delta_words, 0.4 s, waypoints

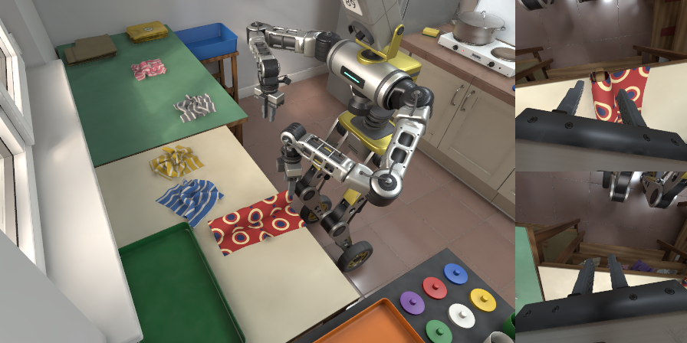R 46 787 1068, 0 100 0, 75 -1 -66, 24. L 109 829 743, 1 100 -4, 13 -4 -99, 56. Base. Camera 919, 0 72 70, 100 0 0

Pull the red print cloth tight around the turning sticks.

R right 0 L right 2 up 8 away 1 tipnear 5 cw 17 tipright 1 B500500500
